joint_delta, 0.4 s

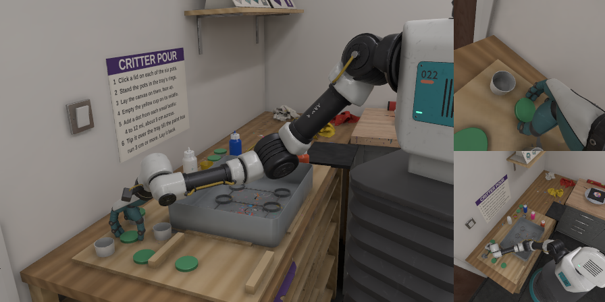R joints 16 37 68 5 -64 55, 455 -604 27, 0 0 -100, 50 -87 0, 56, tips 15 10 125, 24 81 126, 6 81 125, -10 40 66, -21 39 60. Torso joints 445. Base. Camera 762 333 568, -54 -78 -32, -81 58 -4

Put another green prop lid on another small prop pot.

R500500499502502497482t500506500i499495500m500496500r500500498l501500498 B500500500
